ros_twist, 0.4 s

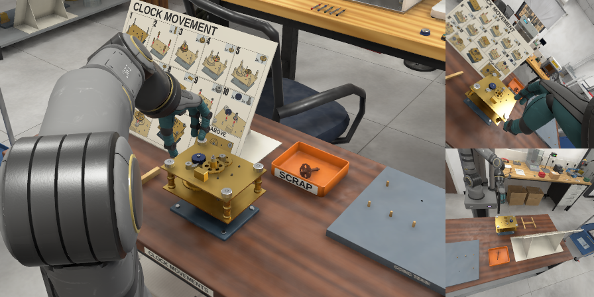R 359 191 231, 7 0 -100, 100 0 7, 44, tips 12 11 105, 20 68 106, 5 68 106. Base. Camera -143 -296 702, 63 52 -57, 63 -78 -1

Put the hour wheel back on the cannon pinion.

twist: {linear: {x: 0.000, y: -0.001, z: 0.001}, angular: {x: 0.00, y: 0.00, z: 0.00}}
gripper: {position: 0.050}
thumb: {thumb_x: 0.002, thumb_y: 0.003, thumb_z: -0.002}
index: {index_x: 0.000, index_y: 0.000, index_z: 0.000}
middle: {middle_x: 0.000, middle_y: 0.000, middle_z: 0.000}
cmd_vel: {linear: {x: 0.000, y: 0.000}, angular: {z: 0.000}}
